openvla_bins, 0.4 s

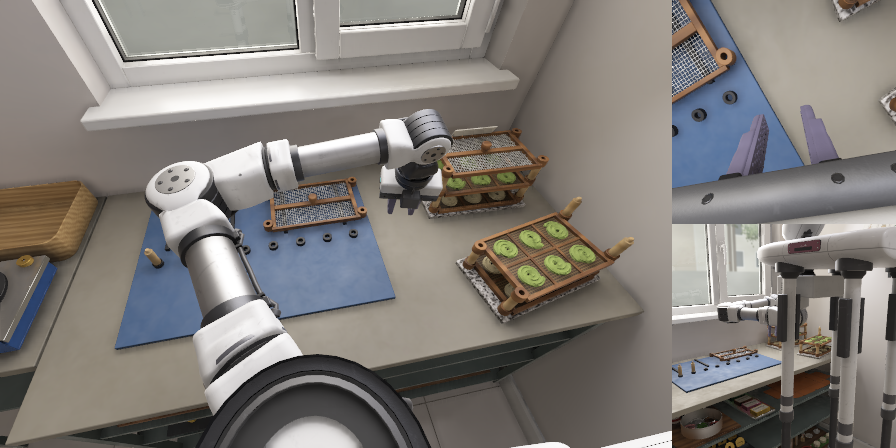R 144 -35 664, 2 44 90, 100 6 -6, 34. Base. Head -10 50. Camera 1401, 0 -64 -77

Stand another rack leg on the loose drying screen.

53 136 129 118 113 107 79 128 128 128 128 128
